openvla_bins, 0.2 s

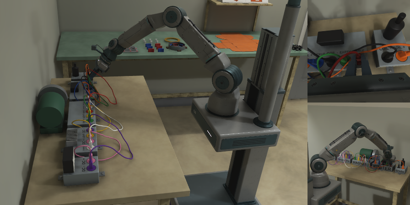R -345 -136 1686, -67 70 24, -19 -48 86, 11. Base. Camera 1580, 5 -88 -48

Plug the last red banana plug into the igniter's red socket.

128 131 130 128 128 129 0 128 128 128
